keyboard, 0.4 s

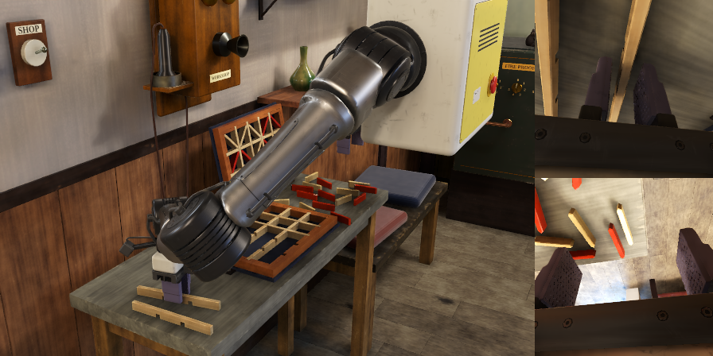R 253 535 1712, 0 100 0, 53 0 85, 94. L -191 645 1052, 0 100 0, 33 0 94, 25. Camera 668, 0 35 94, 100 1 0

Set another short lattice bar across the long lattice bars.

L> f2 x25
